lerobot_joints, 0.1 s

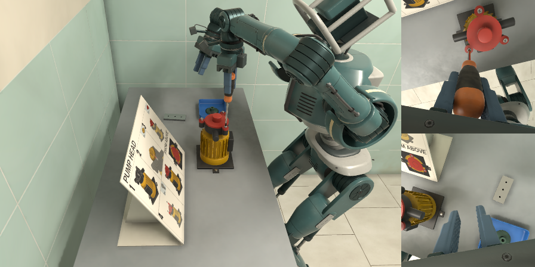R joints 107 78 -81 125 -84 87 29, 404 -288 278, 39 15 -91, 35 -94 -1, 24. L joints 132 9 -100 90 -47 91 38, 358 -25 337, -4 3 -100, -62 -78 0, 29. Torso joints 323. Base. Camera 644 824 808, -18 -78 -59, -98 20 3
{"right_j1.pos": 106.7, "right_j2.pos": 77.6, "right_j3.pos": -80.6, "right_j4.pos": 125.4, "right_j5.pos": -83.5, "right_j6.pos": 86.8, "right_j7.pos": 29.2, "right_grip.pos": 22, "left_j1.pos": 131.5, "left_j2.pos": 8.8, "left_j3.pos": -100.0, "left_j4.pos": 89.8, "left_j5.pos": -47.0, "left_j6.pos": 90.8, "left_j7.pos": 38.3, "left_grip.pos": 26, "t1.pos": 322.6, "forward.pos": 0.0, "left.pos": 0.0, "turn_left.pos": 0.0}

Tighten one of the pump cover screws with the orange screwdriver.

{"right_j1.pos": 106.7, "right_j2.pos": 77.6, "right_j3.pos": -80.6, "right_j4.pos": 125.4, "right_j5.pos": -83.6, "right_j6.pos": 86.7, "right_j7.pos": 29.2, "right_grip.pos": 22, "left_j1.pos": 127.5, "left_j2.pos": 8.9, "left_j3.pos": -95.2, "left_j4.pos": 90.5, "left_j5.pos": -52.6, "left_j6.pos": 94.4, "left_j7.pos": 10.7, "left_grip.pos": 0, "t1.pos": 323.1, "forward.pos": 0.0, "left.pos": 0.0, "turn_left.pos": 0.0}
